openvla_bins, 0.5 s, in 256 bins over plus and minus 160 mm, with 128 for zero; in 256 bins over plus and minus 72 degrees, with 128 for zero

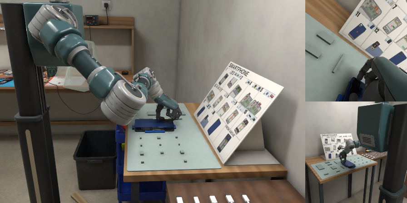R 67 87 1063, -3 94 35, 100 0 7, 18, tips 17 24 107, 17 69 108, 6 45 63, -10 43 56, -22 42 51. Base. Camera 1306, 2 -94 -33

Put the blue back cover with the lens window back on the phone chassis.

128 131 127 127 128 128 7 128 128 128 128 128 128 128 128 128 128 128 128 128 128 128 128 128 128
